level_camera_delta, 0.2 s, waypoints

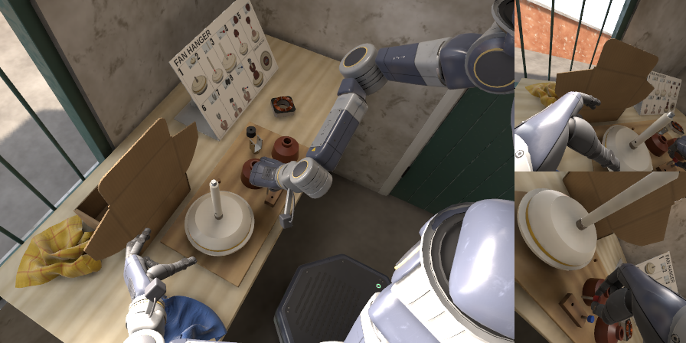R 53 804 470, 16 92 37, -95 4 32, 3, tips 15 33 124, 16 56 125, 7 44 64, -10 41 57, -21 41 52. L -167 696 248, 40 54 74, 88 0 -48, 96, tips 15 12 123, 23 -106 124, 6 -106 125, -10 -40 66, -22 -39 60. Base. Camera 910, 3 84 54, 100 -3 0

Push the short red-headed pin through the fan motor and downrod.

R465488506432525508498t501512496i502489495m500501499r499500499l500501499 L500500500500500500500t500500500i499500500m500500500r500500501l500500500 B500500500
